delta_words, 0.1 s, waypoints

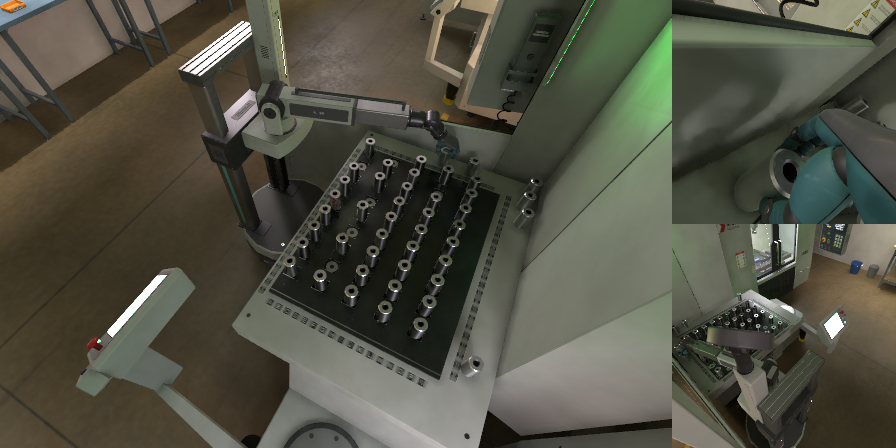R 518 1156 1188, 1 100 0, 100 -1 -5, 40, tips 15 18 122, 25 73 123, 6 73 123, -8 29 70, -16 30 60. Base. Camera 1216, 0 83 56, 100 0 0

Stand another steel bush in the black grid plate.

R left 1 close 14t502532489i497480495m499480493r500499496l500500499 B500500499
